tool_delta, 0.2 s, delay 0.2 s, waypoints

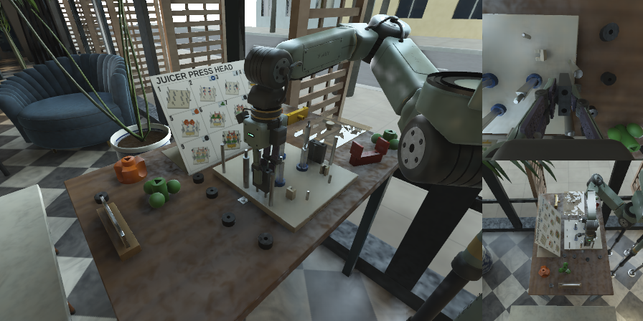R 49 339 463, 0 100 0, -75 0 -67, 22. Base. Camera 422, -1 54 84, 100 1 0

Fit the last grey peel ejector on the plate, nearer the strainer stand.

R500500519500500500490 B500500500
